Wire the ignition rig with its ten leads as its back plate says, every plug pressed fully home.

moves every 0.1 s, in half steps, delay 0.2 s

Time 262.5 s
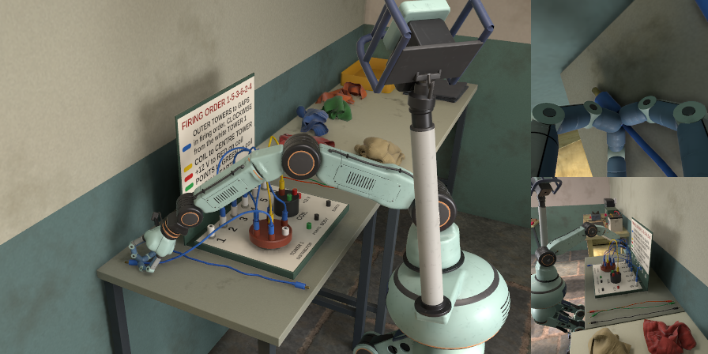C528 R408762609436577507577564497003t500493627i510503632m489502632e524672603

R500496500
R500488500
R500476500
R500468500
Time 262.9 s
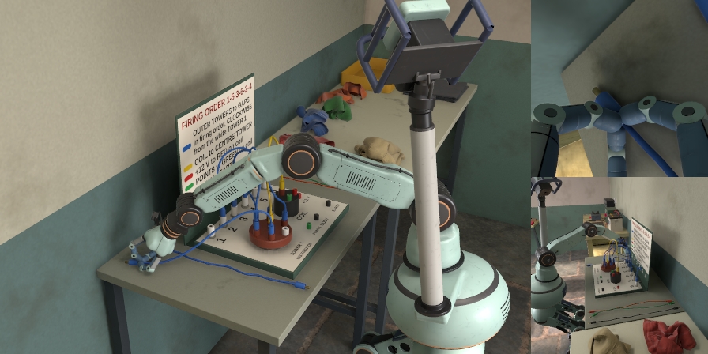C528 R408762609436577507577564497003t500494627i510503632m489503632e524672603

R500474500
R499486501
hold
hold
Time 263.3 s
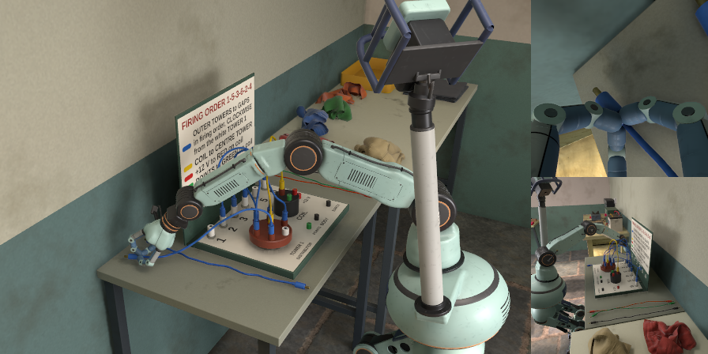C528 R408756609436577507577564497003t500494627i510503632m489503632e525669603

Ri483492487m517493487
R500490500
R500472500
R506452497
R515436496
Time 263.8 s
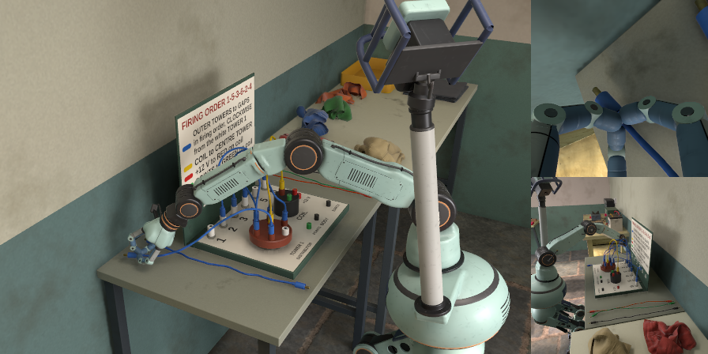C528 R408754609436577507577564497002t500493628i510503633m489502633e526668603

R531422491t500506497i482492485m518493485
R551416488
R568412485499502499500
R579412485496504499500
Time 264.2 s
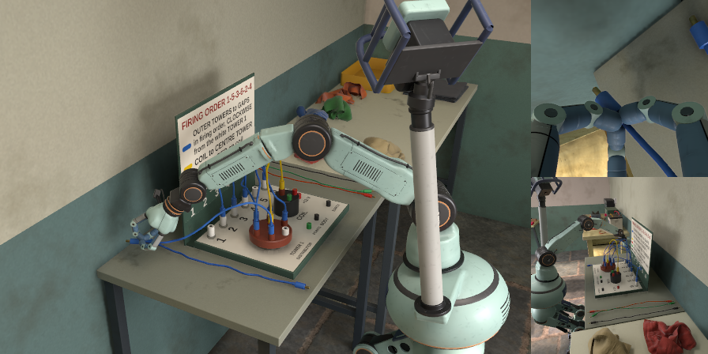C528 R413740608436576507576564497002t500493628i510503633m490502633e530658603

R585410496487510502500
R584410514476520502500
R580410533465530502500
R573416546456536502500
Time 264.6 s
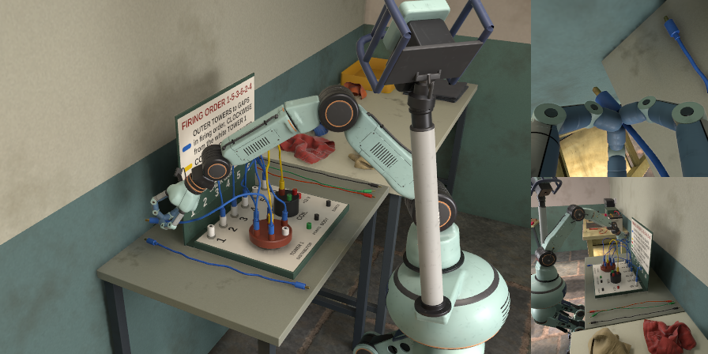C528 R429721606435576506575565489002t500494628i510503633m490502633e546638603

R566420556452538501500
R560424564453540499500
R559424568453540499500
R559426568453540499500
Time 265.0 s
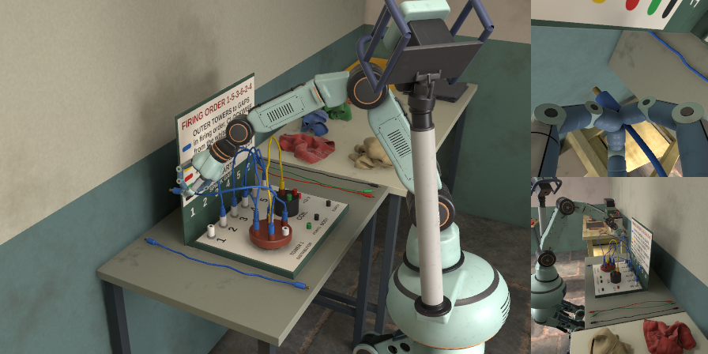C528 R445703616434575498566556450002t500494628i510503633m490502633e564624607

R560424570452540498500
R561424573452540498500
R561432575453540496500
R563444581453540494500
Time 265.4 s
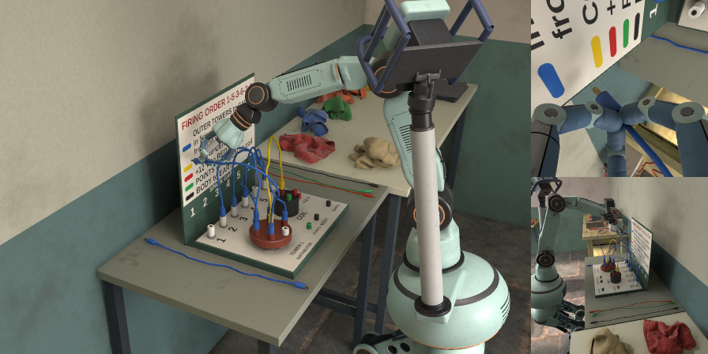C528 R458686631433574492545532417002t500494628i510503633m490502633e578618609

R565458588453540494500
R564472595453540494500
R564486601453540494500
R562500602455540492500
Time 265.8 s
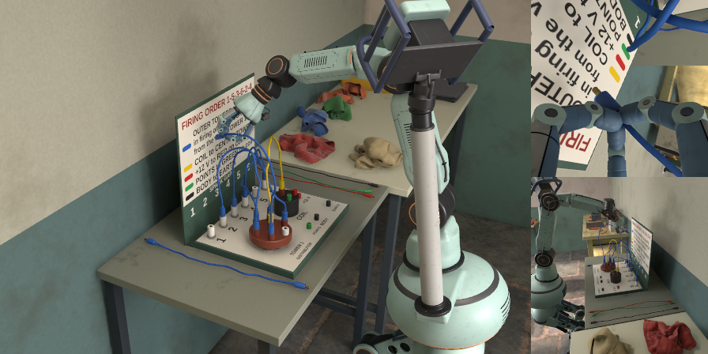C528 R472675648432572486518498402002t500494628i510503633m490502633e586615610

R562514602453538491500
R562524602453538491500
R561538595455540489500
R561554587455540489500
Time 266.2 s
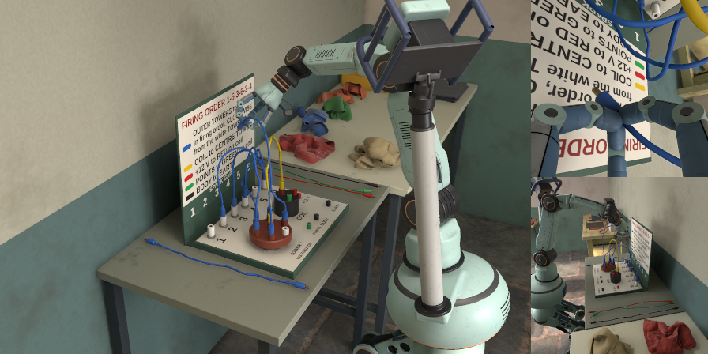C528 R486675670431570481488463408002t500494628i510503633m490502633e585617616

R558572570455540489500
R553590554456538488500
R546604539456538488500
R536610529457538487500
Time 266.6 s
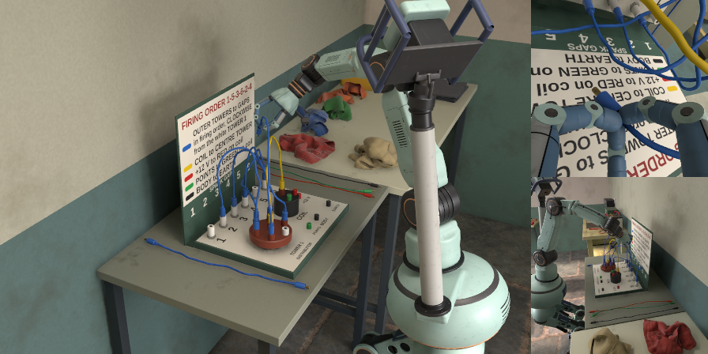C528 R498688687430568478460437433002t500494628i510503633m490502633e583621627

R520604522464532488500
R505600518472524492500
R485586516483516495500
R469572515490508496500
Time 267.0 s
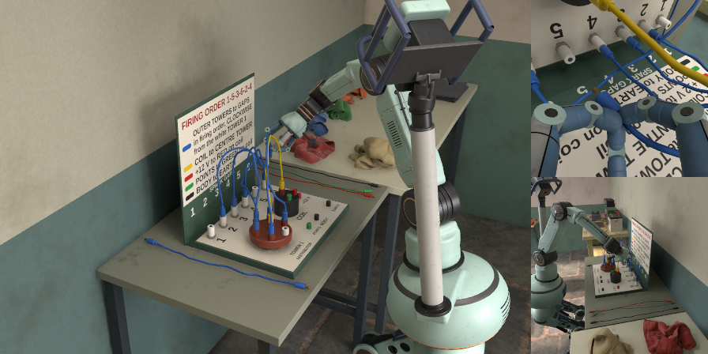C528 R505711693430567475441426467002t500494628i510503633m490502633e580627638

R459560513
R455550512500502500500
R456540508
R463532506
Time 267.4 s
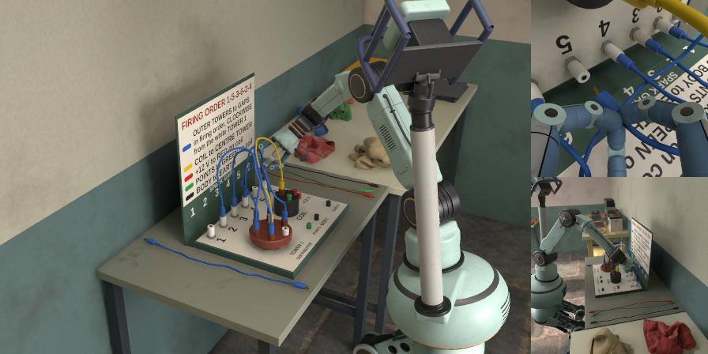C528 R499725696430567474438425475002t500494628i510503633m490502633e574635647

R475522506
hold
hold
hold
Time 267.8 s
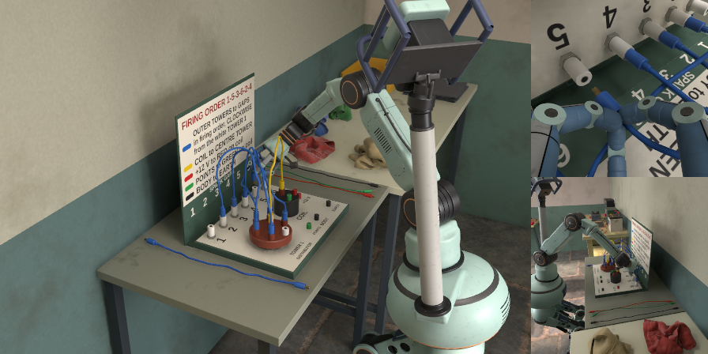C528 R491733698430567475438426475002t500494628i510503633m490502633e570641651

R500500500
hold
hold
hold
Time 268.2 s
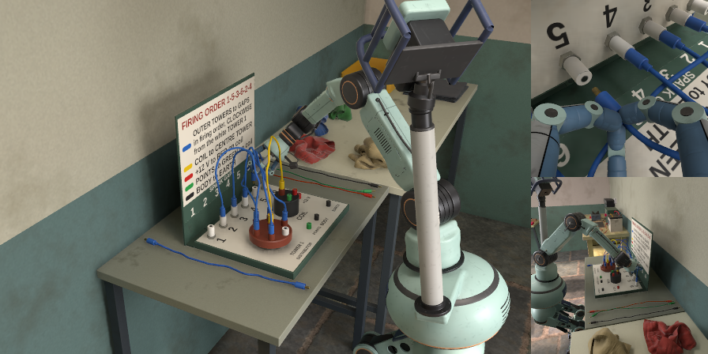C528 R491732698430567475438425475002t500494628i510503633m490502633e570641651

hold
hold
hold
hold
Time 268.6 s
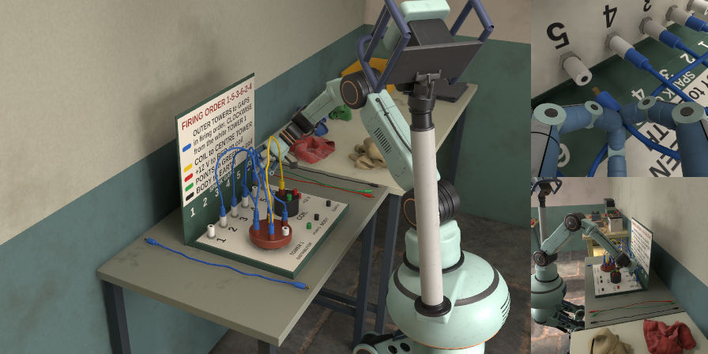C528 R491732698430567475438425475002t500494628i510503633m490502633e570641651

hold
R508510500497500500500
R516518498
R511518500497500500500
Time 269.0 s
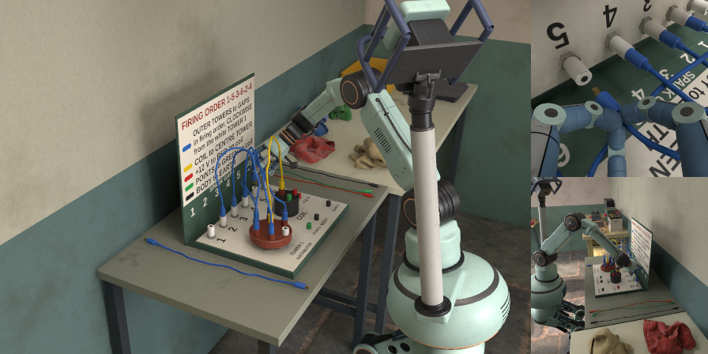C528 R491732698430567475438425475002t500494628i510503633m490502633e570641651

R501512501
R496508501
R494506500
R493504502
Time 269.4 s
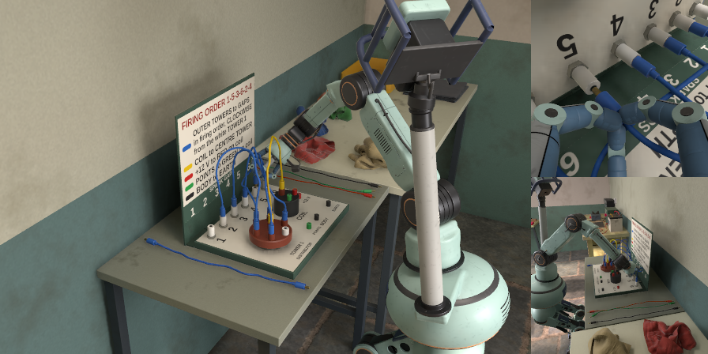C528 R493736698430566474438425476002t500494628i510503633m490502633e570643652

R494504503
R499506501
R500506500
R503508500
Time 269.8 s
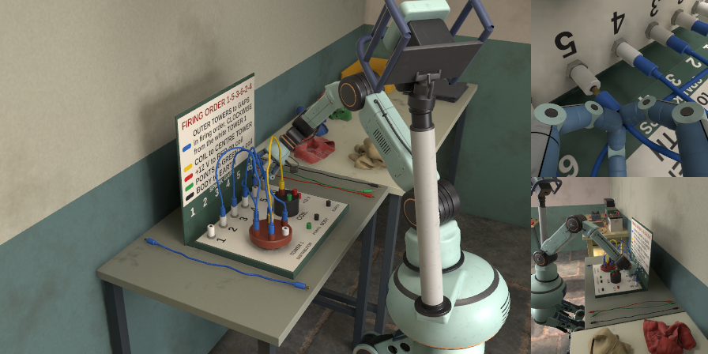C528 R492737698430566474438425476002t500494628i510503633m490502633e569644653

R503508500
hold
hold
R500510500
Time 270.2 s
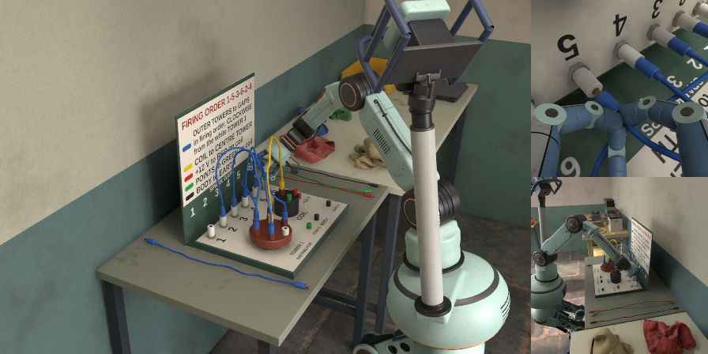C528 R492737698430566474438425476002t500494628i510503633m490503633e569644653

R500516500
R500518500
R500518500
R500522500
R500526500
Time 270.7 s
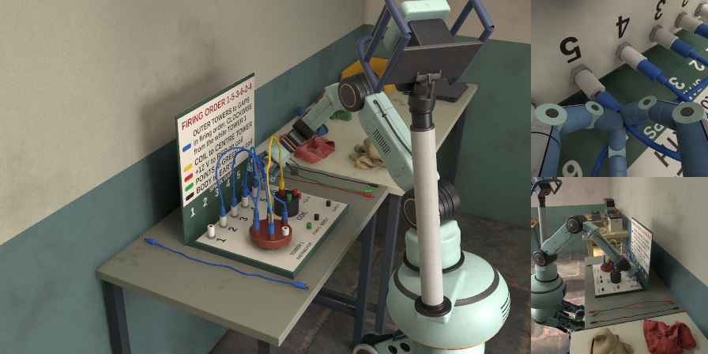C528 R492739698430566474439425476002t500494628i510503633m490503633e569645653

R499526501
R499526499
hold
Rt500504498m519491486
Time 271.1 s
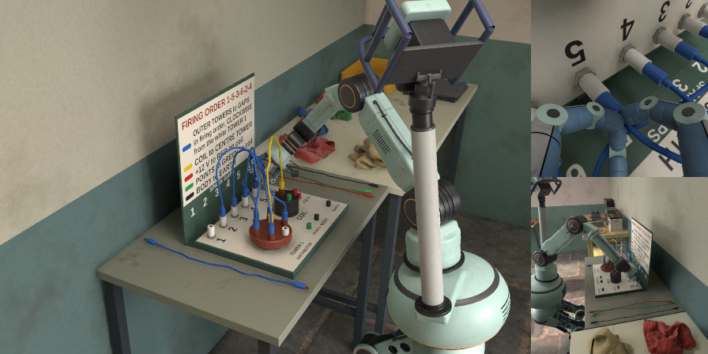C528 R493740698429566474439425476002t500495628i510504633m489504633e568645654

R496524499
hold
R496520499
R496508499
R496496499
R496494499
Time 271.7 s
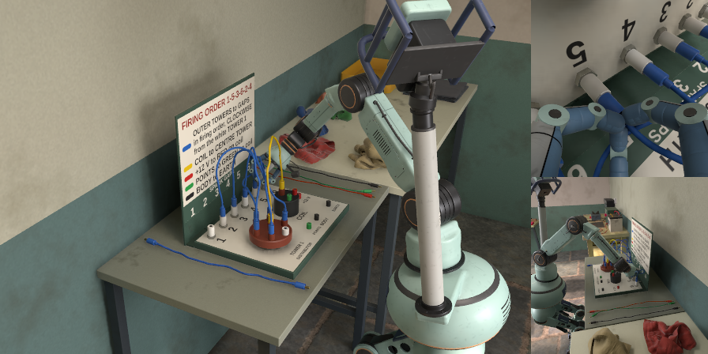C528 R493741698429566474439425476002t500497627i510506633m489505633e568646654

hold
hold
hold
Rt500505497i483493486m517494486
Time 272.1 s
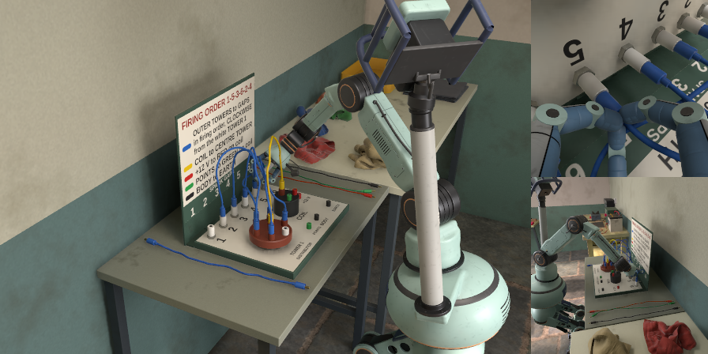C528 R492740698430566474438425476002t500494628i510503634m490503634e568645654

Rt500498500i492498492m509498492
Rt500491503i501503497m499504497
Rt500489504i505506499m495506499
Rt500490505i506507500m494507500
Rt500492504m494505501
Rt500493504i502502501m496503501
Rm497501501
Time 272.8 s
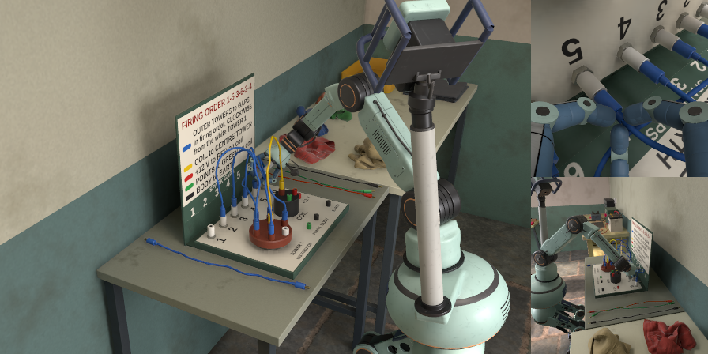C528 R492739698430566474438425476014t500486630i513508632m487508632e568645654

Rt500499501i500499500
hold
Rt500503499m498498501
Rt500503499
Rt500503498m499497500
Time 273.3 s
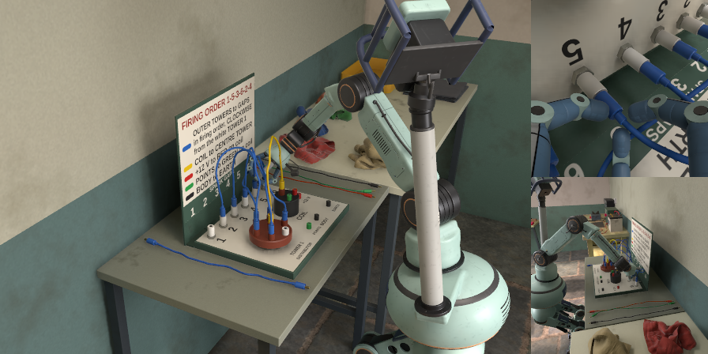C528 R492740698430566474438425476022t500481634i516509633m484511633e568645654

R507494501t500501498i500501500m498498500
R523484502
R545472505t500499500
R567462509m499499500
R585456504t500499501m500499500
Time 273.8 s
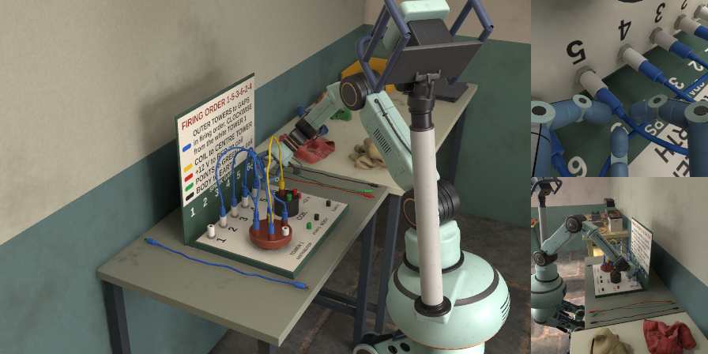C528 R496737698430566474438425476021t500482632i516509633m482509633e570643653

R597454489500502497500m501499500
R594468458500502494500m502500500
R581486420500504489500m502501500
R563500392501506482500
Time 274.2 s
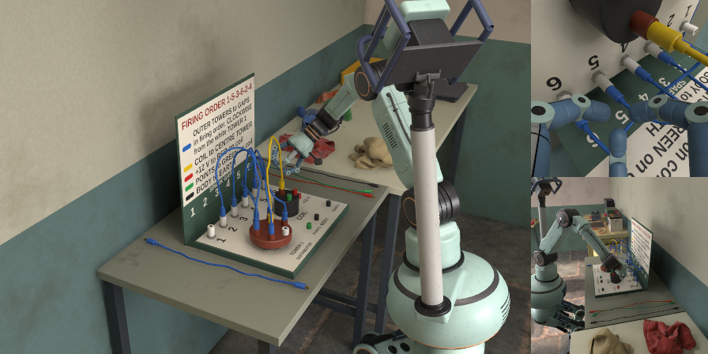C528 R514728698430567475437426477022t500482633i516510633m482508633e579635649

R548504382502506477500
R539502376502504472500
R531500374502504466500
R522496371502506463500
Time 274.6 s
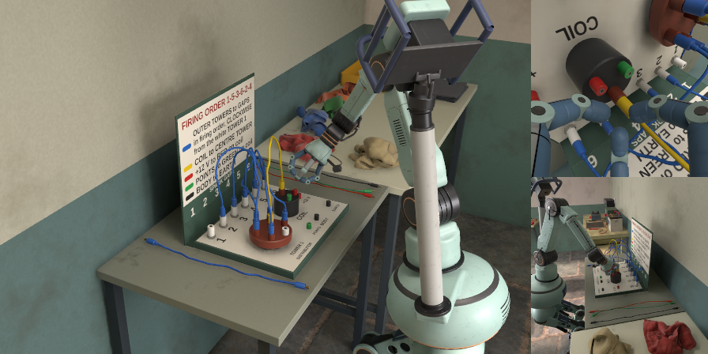C528 R527728675438576479427435479021t500481633i516510633m484509633e585622631

R515492370505506460500
R506492370505504455500
R497496371505504452500
R487502373506506448500
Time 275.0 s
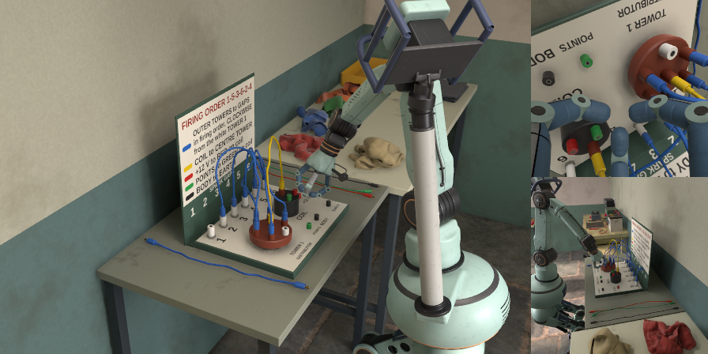C528 R532727648460590485411458481021t500481633i516510633m484509633e594613607

R480508374509506445500
R476512379510506443500
R473516384510504440500
R470524387510504438500
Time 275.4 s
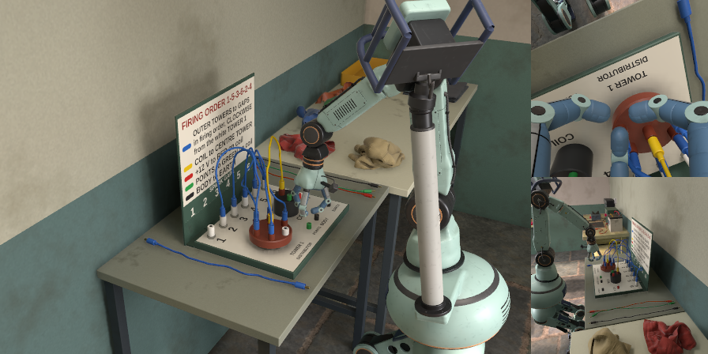C528 R531729621497600492401496484021t500481633i516510633m484509633e598612603

R469532392512506436500
R472544400512504439500
R475560411510504443500
R479572424509504450500
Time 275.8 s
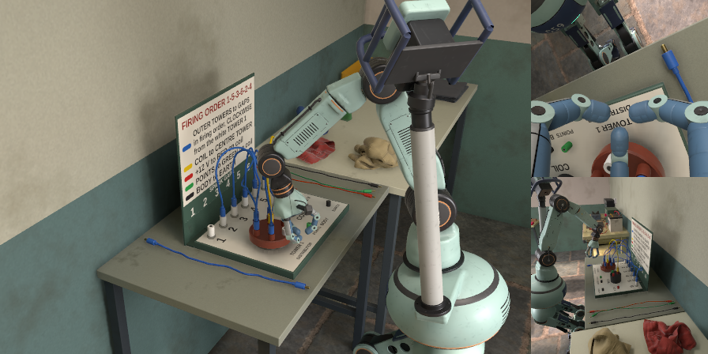C528 R526734598541591501409541490021t500481633i516510633m484509633e572620603

R486580445505502469500
R492574468501500487500
R498556487500500497500
R500536497
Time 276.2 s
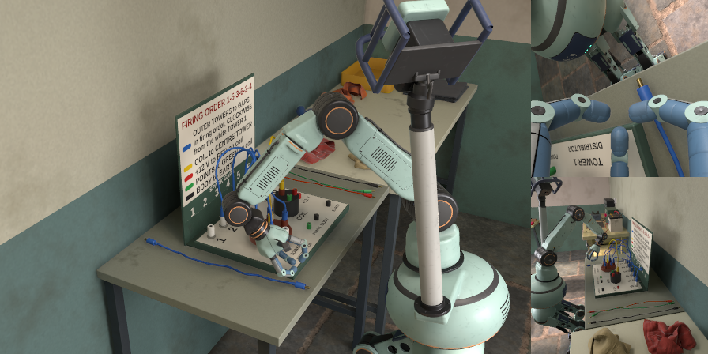C528 R523746585566575505425566495021t500481633i516510633m484509633e544640595

R500518500
hold
hold
R500514503
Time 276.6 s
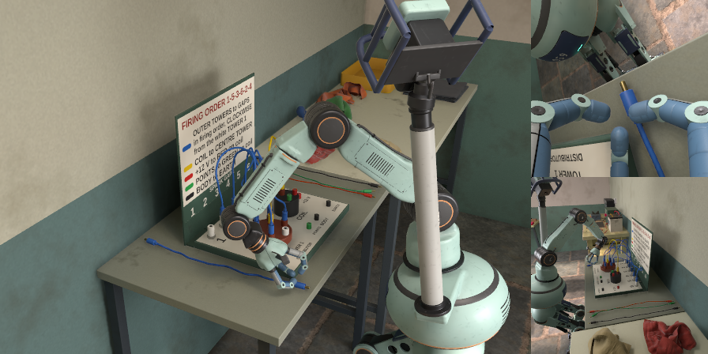C528 R523755583567574505426567495021t500481633i516510633m484509633e539645593

R500528503
R500536503
R503534503m495501502
R503520503
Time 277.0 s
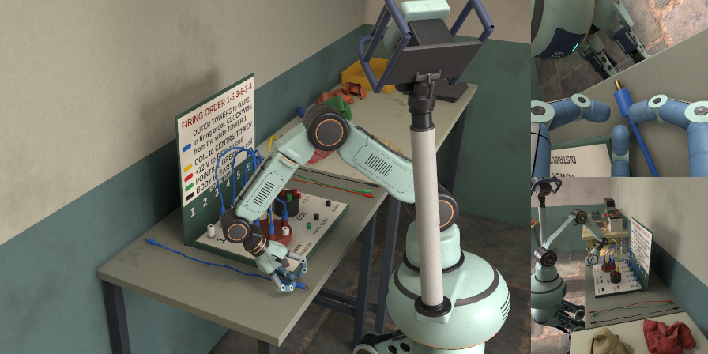C528 R523759583567574505426567495019t500481633i516510633m488509631e538647593

Rm495500501
R504508504m494502502
Ri501502501
Rt500505500i497499501m501499502
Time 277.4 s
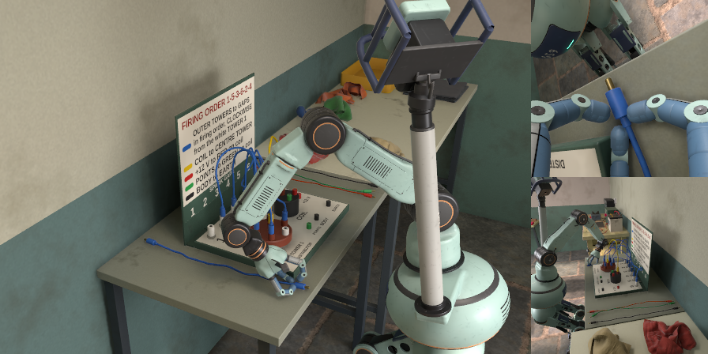C528 R522761583566575506425566494018t500481633i515508632m487508631e536649593

R506504506m502499502
Rt500505500i496499501m503499501
Rt500499500i500502500m504498501
R506506503m504497500
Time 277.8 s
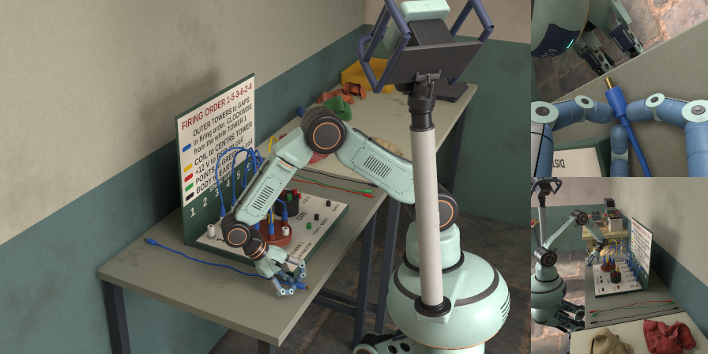C528 R522761584566575506425566494015t500485633i516507633m488508632e536649593

Rt500503498i494499497m502498498
R504506501t500505498i493498497m502498497
R504506501t500505498i493498497
hold
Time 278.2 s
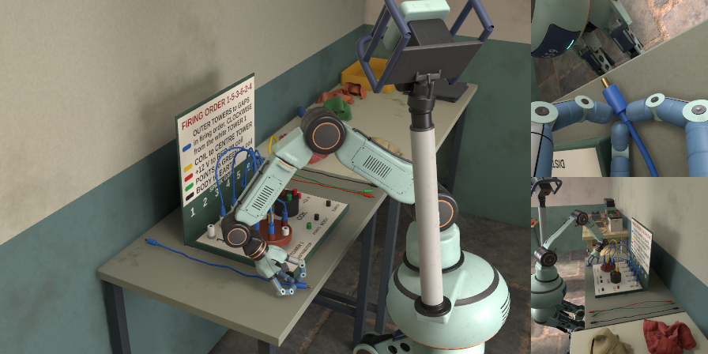C528 R522761584566575505426567494012t500485633i515507632m491506632e536649593

hold
hold
R503498503
R503486503
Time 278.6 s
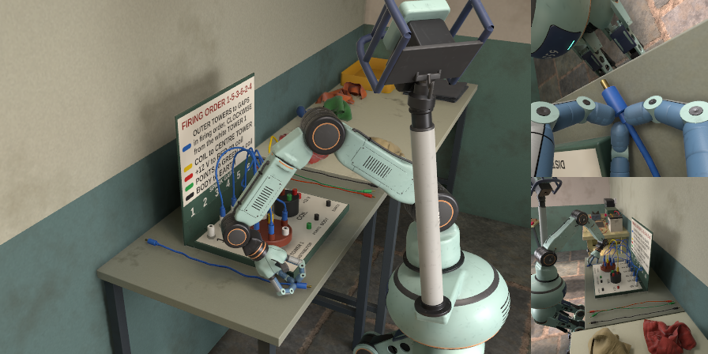C528 R522761583567574505426567494010t500486632i513507631m491506632e536649593

R503474503
R503468503t500502499i494497497m504497497
R501480501t500503499
Ri493496496m506496496
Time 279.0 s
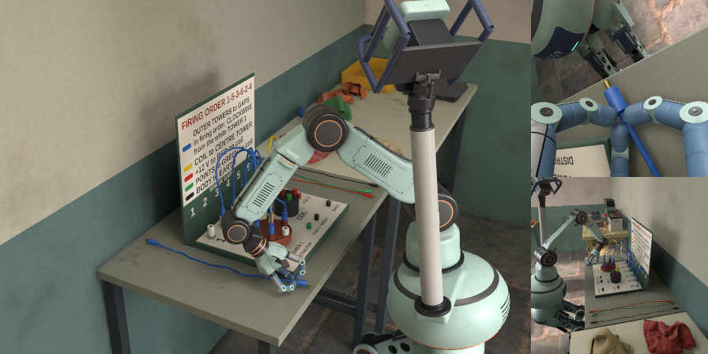C528 R523759584567574505426567494009t500489631i512507632m491506632e537647593

R500500500t500503499i492496496
Rt500503499i491496495m508497495
Rm509497494
R500496500t500504498i490496493m511496493
